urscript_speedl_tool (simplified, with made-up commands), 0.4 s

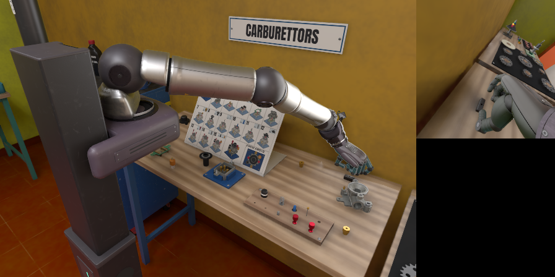R 508 618 847, 13 98 16, 77 0 -64, 29, tips 16 16 107, 16 77 107, 6 44 74, -10 40 66, -21 39 60. Base. Camera 657, -1 48 87, 100 2 0

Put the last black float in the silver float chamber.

speedl(in_tool([-0.001, -0.004, 0.000, 0.00, 0.00, 0.00]), a=5)
rq_move(179)
set_thumb([0.000, 0.000, 0.000])
set_index([0.000, 0.000, 0.000])
set_middle([0.000, 0.000, 0.000])
set_ring([0.000, 0.000, 0.000])
set_little([0.000, 0.000, 0.000])
set_base([0.000, 0.000, 0.000])
